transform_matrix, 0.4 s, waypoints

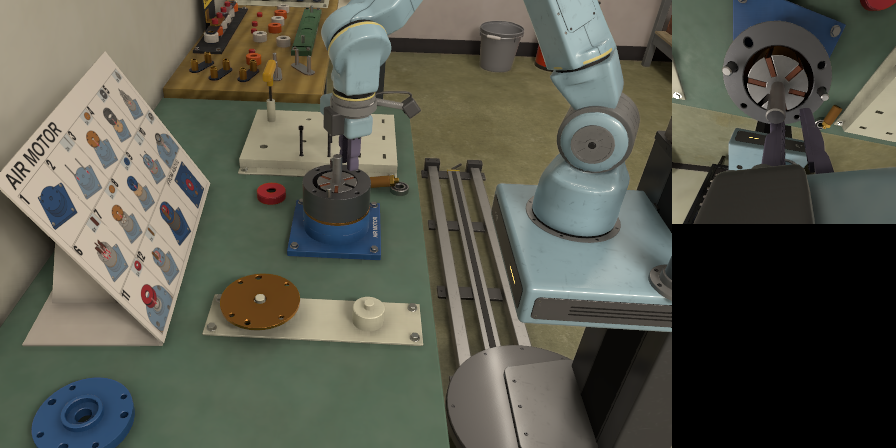R 470 104 108, 0 -1 -100, 49 -87 0, 17. Base. Camera 447 932 574, 4 -81 -58, -100 -7 2
matrix: 0.870 0.494 0.000 0.470 0.494 -0.870 -0.005 0.104 -0.003 0.004 -1.000 0.108; gripper: 0.017
base: 0.000 0.000 0.000

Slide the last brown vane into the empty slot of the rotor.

matrix: 0.997 0.081 -0.002 0.471 0.081 -0.997 -0.005 0.024 -0.002 0.004 -1.000 0.107
